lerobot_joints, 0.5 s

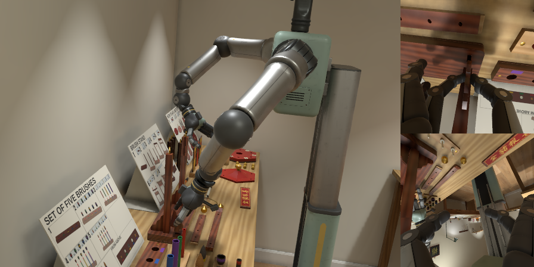R joints 93 40 -126 99 -54 43 -79, 363 -154 260, -59 41 -70, -64 -76 10, 60, tips 0 -39 137, 23 99 132, 0 38 139, -23 98 133. L joints 43 57 -103 115 -10 -52 18, 392 214 79, 43 -7 -90, 0 100 -8, 1, tips 0 11 144, 23 -78 145, 0 -8 146, -23 -78 145. Torso joints 927. Base. Camera 158 1508 743, 13 -96 -25, -98 -16 9
{"right_j1.pos": 93.2, "right_j2.pos": 39.6, "right_j3.pos": -126.1, "right_j4.pos": 99.0, "right_j5.pos": -53.6, "right_j6.pos": 43.1, "right_j7.pos": -78.8, "right_grip.pos": 47, "right_thumb_x.pos": 0.0, "right_thumb_y.pos": -39.3, "right_thumb_z.pos": 136.6, "right_index_x.pos": 23.0, "right_index_y.pos": 99.4, "right_index_z.pos": 132.0, "right_middle_x.pos": 0.0, "right_middle_y.pos": 38.0, "right_middle_z.pos": 138.6, "right_ring_x.pos": -23.0, "right_ring_y.pos": 98.1, "right_ring_z.pos": 133.1, "left_j1.pos": 43.3, "left_j2.pos": 57.0, "left_j3.pos": -102.8, "left_j4.pos": 114.8, "left_j5.pos": -10.5, "left_j6.pos": -51.7, "left_j7.pos": 17.5, "left_grip.pos": 1, "left_thumb_x.pos": 0.0, "left_thumb_y.pos": 11.3, "left_thumb_z.pos": 144.0, "left_index_x.pos": 23.0, "left_index_y.pos": -77.6, "left_index_z.pos": 145.1, "left_middle_x.pos": 0.0, "left_middle_y.pos": -7.5, "left_middle_z.pos": 145.6, "left_ring_x.pos": -23.0, "left_ring_y.pos": -77.7, "left_ring_z.pos": 144.7, "t1.pos": 927.5, "forward.pos": 0.0, "left.pos": 0.0, "turn_left.pos": 0.0}

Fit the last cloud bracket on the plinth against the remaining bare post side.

{"right_j1.pos": 93.2, "right_j2.pos": 39.5, "right_j3.pos": -126.1, "right_j4.pos": 99.0, "right_j5.pos": -53.6, "right_j6.pos": 43.1, "right_j7.pos": -78.8, "right_grip.pos": 47, "right_thumb_x.pos": 0.0, "right_thumb_y.pos": -39.5, "right_thumb_z.pos": 136.5, "right_index_x.pos": 23.0, "right_index_y.pos": 103.2, "right_index_z.pos": 128.3, "right_middle_x.pos": 0.0, "right_middle_y.pos": 38.0, "right_middle_z.pos": 138.8, "right_ring_x.pos": -23.0, "right_ring_y.pos": 101.6, "right_ring_z.pos": 129.7, "left_j1.pos": 43.1, "left_j2.pos": 56.7, "left_j3.pos": -102.9, "left_j4.pos": 114.4, "left_j5.pos": -10.1, "left_j6.pos": -51.6, "left_j7.pos": 17.3, "left_grip.pos": 0, "left_thumb_x.pos": 0.0, "left_thumb_y.pos": -13.1, "left_thumb_z.pos": 130.5, "left_index_x.pos": 23.0, "left_index_y.pos": -77.7, "left_index_z.pos": 145.0, "left_middle_x.pos": 0.0, "left_middle_y.pos": 28.0, "left_middle_z.pos": 121.1, "left_ring_x.pos": -23.0, "left_ring_y.pos": -78.3, "left_ring_z.pos": 144.5, "t1.pos": 927.4, "forward.pos": 0.0, "left.pos": -0.1, "turn_left.pos": 0.0}
